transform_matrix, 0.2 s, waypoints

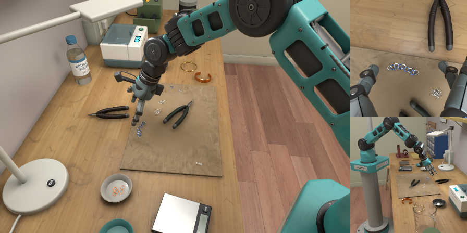R 652 30 85, 27 30 -91, 74 -67 0, 89, tips 0 -53 122, 19 83 111, 0 51 124, -19 84 111. Camera 211 372 612, 44 -55 -71, -77 -64 2
matrix: 0.612 0.744 0.267 0.652 0.679 -0.668 0.304 0.030 0.405 -0.005 -0.914 0.085; gripper: 0.089; thumb: 0.000 -0.053 0.122; index: 0.019 0.083 0.111; middle: 0.000 0.051 0.124; ring: -0.019 0.084 0.111

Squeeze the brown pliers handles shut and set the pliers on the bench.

done
